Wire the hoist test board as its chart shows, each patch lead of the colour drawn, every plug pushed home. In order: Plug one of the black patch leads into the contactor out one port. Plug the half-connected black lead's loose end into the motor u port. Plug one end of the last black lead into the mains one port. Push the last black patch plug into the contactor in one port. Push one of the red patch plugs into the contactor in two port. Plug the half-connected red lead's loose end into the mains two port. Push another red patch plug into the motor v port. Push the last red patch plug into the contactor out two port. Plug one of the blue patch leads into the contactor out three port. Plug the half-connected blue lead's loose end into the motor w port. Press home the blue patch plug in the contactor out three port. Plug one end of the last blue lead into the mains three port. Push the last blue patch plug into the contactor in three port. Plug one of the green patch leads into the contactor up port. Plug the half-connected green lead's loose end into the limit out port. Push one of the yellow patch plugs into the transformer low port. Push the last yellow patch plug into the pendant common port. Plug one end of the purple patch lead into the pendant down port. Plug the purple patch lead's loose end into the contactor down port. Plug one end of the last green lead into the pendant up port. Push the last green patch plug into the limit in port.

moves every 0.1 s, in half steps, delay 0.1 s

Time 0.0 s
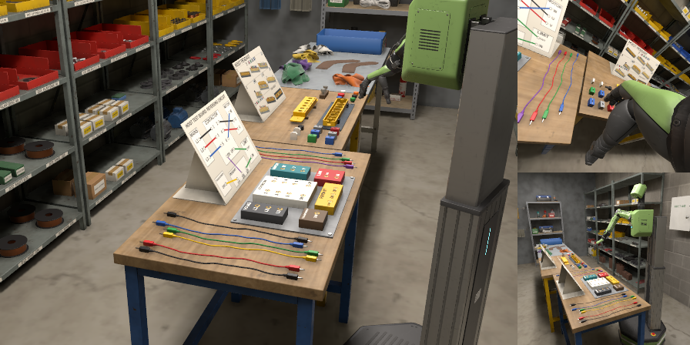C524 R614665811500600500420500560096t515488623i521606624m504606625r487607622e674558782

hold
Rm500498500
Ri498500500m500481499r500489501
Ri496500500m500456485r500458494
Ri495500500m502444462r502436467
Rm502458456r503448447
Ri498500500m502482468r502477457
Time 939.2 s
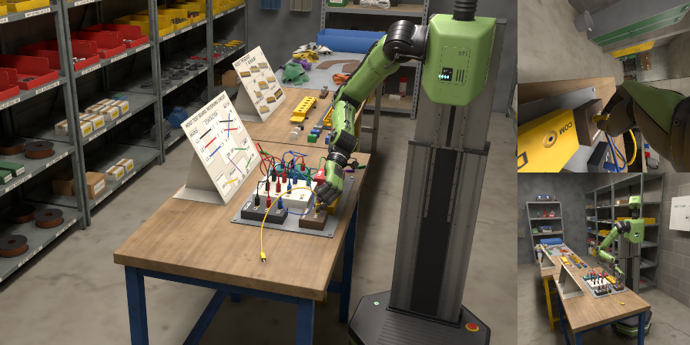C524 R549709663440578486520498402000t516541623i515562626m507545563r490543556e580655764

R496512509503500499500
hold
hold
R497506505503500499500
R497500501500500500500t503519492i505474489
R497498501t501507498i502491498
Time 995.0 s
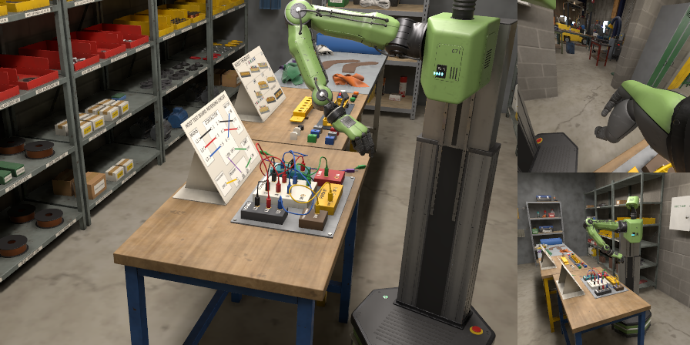C524 R587676695540591504546483413012t515528624i515567625m506543574r490540566e536579756

B500500428
B500500424
B500500425
B500500429
B500500435
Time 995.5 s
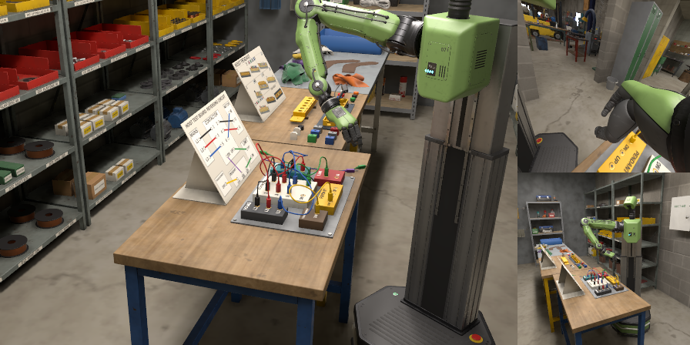C524 R583676716540591493522483404012t515528624i515567625m506543574r490540566e550580788

B500500443
B500500455
B500500470
B500500485
B498500498
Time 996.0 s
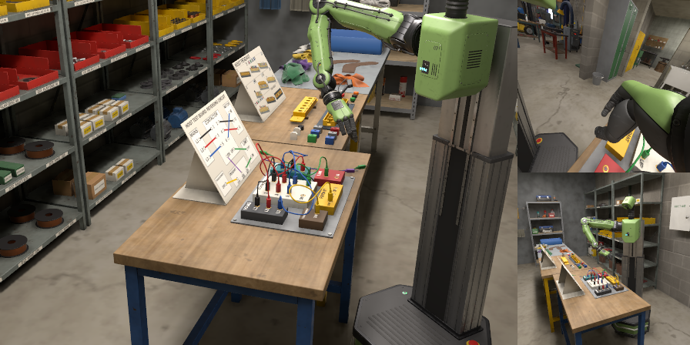C524 R583676729538591486506483402012t515528624i515567625m506543574r490540566e561580803

B494500509
B489500519
B483500527
B478499534
B473499541
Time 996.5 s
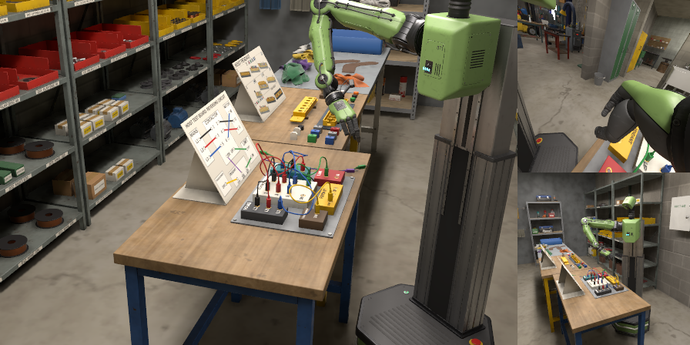C524 R587676727539591489511483402012t515528624i515567625m506543574r490540566e561579799

B468499548
B463498554
R502498500 B459498562
B455497566
B452497572
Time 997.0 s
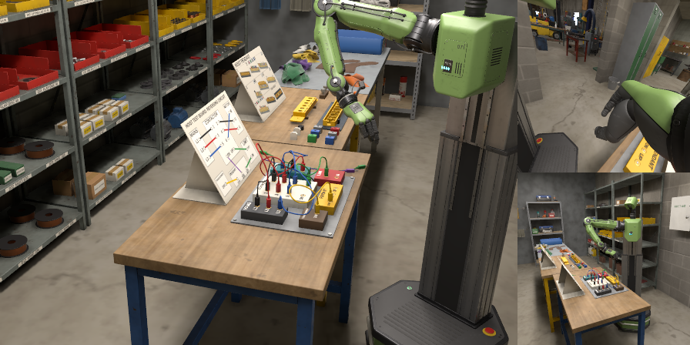C524 R603675723540591497530483406012t515528624i515567625m506543574r490540566e563579788

R502500500500498500500 B449496576
B447496579
B445496581
R499498502 B444496583
B443495585
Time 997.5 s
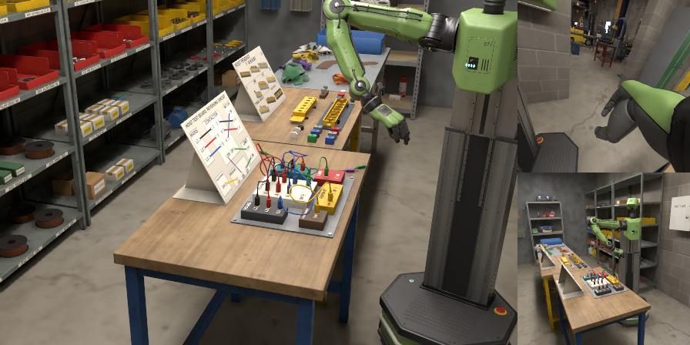C524 R627675723540591509556483419012t515528624i515567625m506543574r490540566e570579773

B442495587
B442495585
B443495583
B445495581
R500500500 B447496578
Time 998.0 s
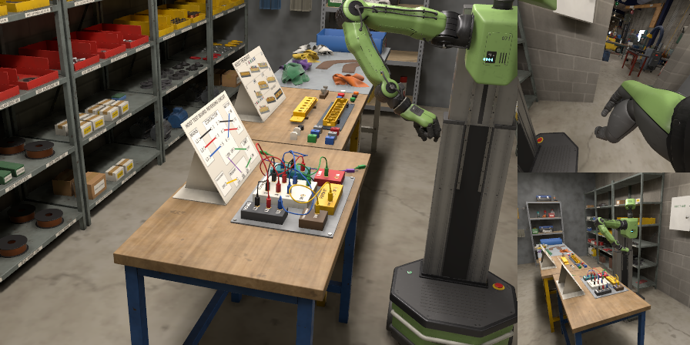C524 R652675730535591521579483440012t515528624i515567625m506543574r490540566e583579760

B448496575
B451496572
B455497567
B459497560
B463497554
